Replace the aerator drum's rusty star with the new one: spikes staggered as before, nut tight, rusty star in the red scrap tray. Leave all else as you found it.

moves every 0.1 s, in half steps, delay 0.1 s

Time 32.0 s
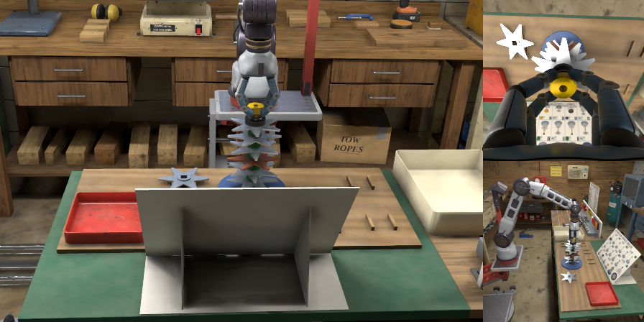C528 R513644600500600500597500523015t519484645i518516645m482515645r482484645e515549689

R498498501498374501500t499513494i501482492m501481491r501518492
R498498501501374502500t500503499i500495499m500495499r500505499
R498498501500388500500t500499500i500501500m500501500r500499500
R498498501500432500500
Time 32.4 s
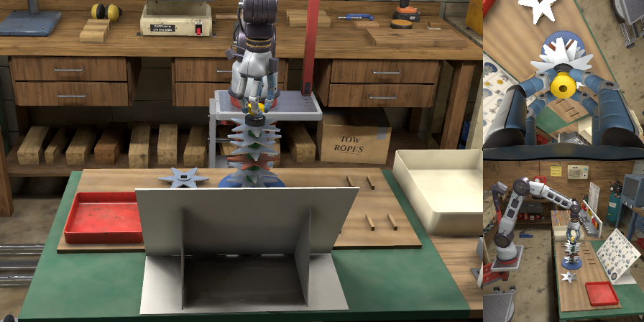C528 R513644600500600500543500590017t520483645i518517645m482516646r482483646e515549689

Rt500499500
Ri500500499m500500499r500501500
Rt500496500i500503500m500503500r500498500
Rt499493500i500507500m500508500r500494500
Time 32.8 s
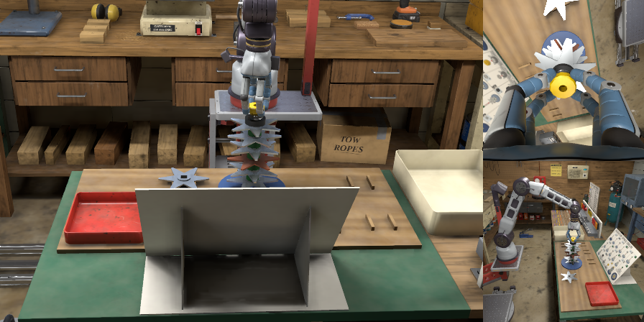C528 R513644601500600500525500597020t520482646i518518645m482518645r482481646e515549689

Rt499492501i500508501m500509501r500493500
Rt499496501i500505501m500506501r500494500
R500500500500510500500r500497501
R500500500500550500500
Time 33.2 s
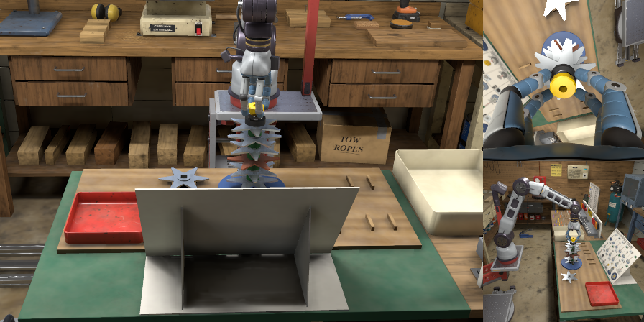C528 R513644601500600500525500597035t519474646i518526646m482526646r482474646e515549689

R500500500500592500500
R500500500500614500500r500501500
R500500500500616500500
R500500500502616499500
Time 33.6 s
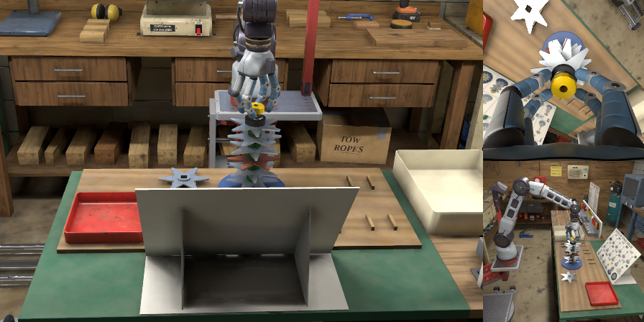C528 R513644601500600500578500563035t519474647i518526646m482526647r482473647e515549689

R502500499502618499500
R500500500500618500500
R500500500500616500500
R500500500500616500500
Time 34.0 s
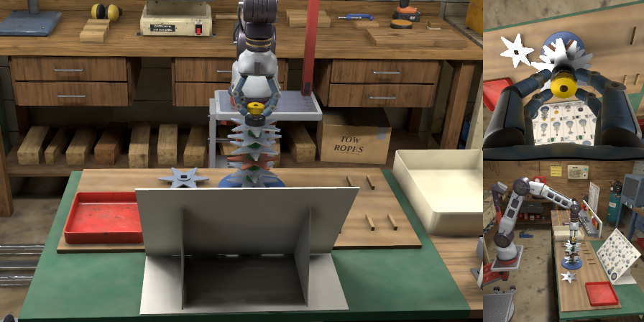C528 R513644601500600500599500485035t519474647i518526646m482526647r482474647e515549689

R500502500502618499500
R500500500499618498500
R500500500499618498500
R500498500500616500500
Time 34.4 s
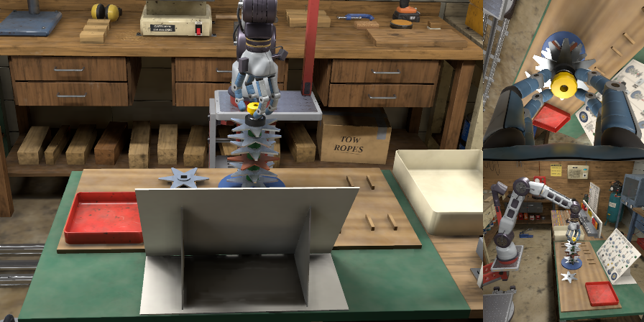C528 R513644600500600500555500416035t519474647i518526646m482526647r482474647e515549689

R500500500502616499500t500502500i500499500m500498500r500503500
R500500500502616499500t500505500i500495500m500495500r500506500
R500500500500608500500t500509500i500492500m500491500r500509500
R500500500500566500500t500505500i500490500m500490500r500505500
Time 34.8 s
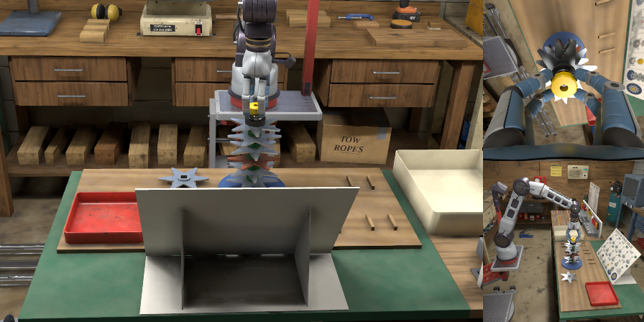C528 R513644601500600500476500403029t519478647i518523646m482524647r482477647e515549689

R500500500500526500500t500505500i500496500m500495500r500506500
R500500500500504500500t500501499i500499499m500499499r500502499
Rt500513495i500484493m500484493r500518493
R500500500500488500500t500522490i500470485m500470485r500531484
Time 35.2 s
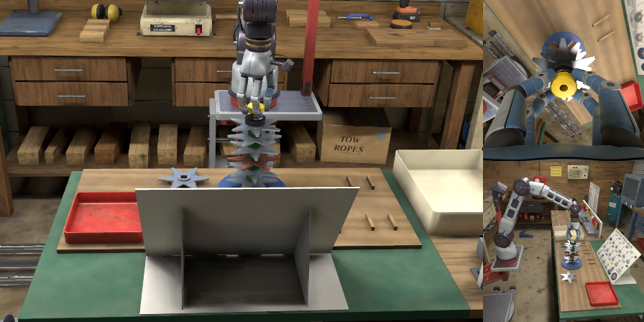C528 R513644601500600500457500410022t519481647i518520647m482519647r482482647e515549689

R500500500500450500500t500527487i500463480m500463480r500536480
R500498500500408500500t499525487i500464480m500464480r500534480
R500498500500386500500t498518491i500472487m500473487r500526487
R500498500500384500500t498516493i500476489m500477489r500522489
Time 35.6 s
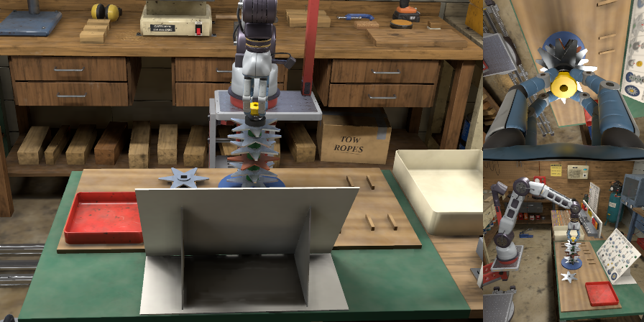C528 R513644600500600500499500400015t520485645i518517645m482516645r482486645e515549689

R501498502498384501500t498517492i500474488m500475488r500524488
R501498502498382501500t498519491i500471486m500472486r500527486
R501498502500382500500t498520490i500470485m500471485
R501498502500382500500m500472485
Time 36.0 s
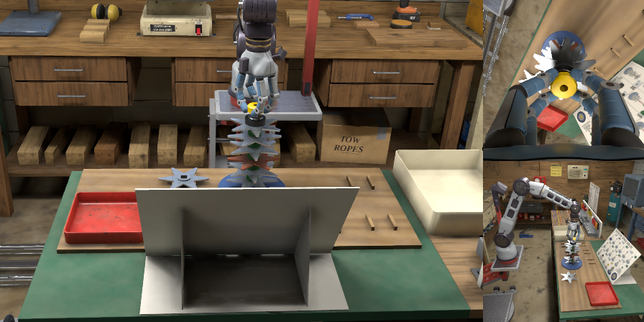C528 R513644600500600500574500432016t520485646i518517645m482516646r482486645e515549689

R501498502500382500500t498519491i500471486m500472486r500526487
R501498502500382500500
R501496502500384500500
R499496503498384501500t498518491i501472487m501473486
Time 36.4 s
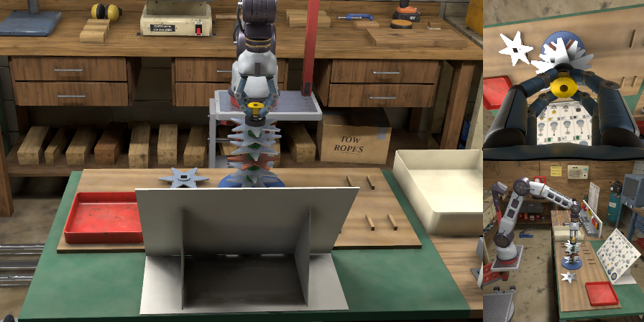C528 R513644600500600500600500509016t520485646i518517645m482516646r482486645e515549689

R499494503498382501500
R499492503498382501500
R501492502500382500500
R501496502500394500500
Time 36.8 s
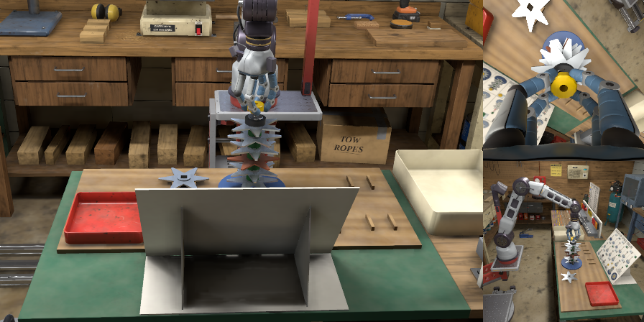C528 R513643600500600500560500580016t520485646i518517645m482516646r482485645e515549689

R500498500500434500500
R498500501500474500500
R498500501
Rt498513494i501481492m501481492r501518492
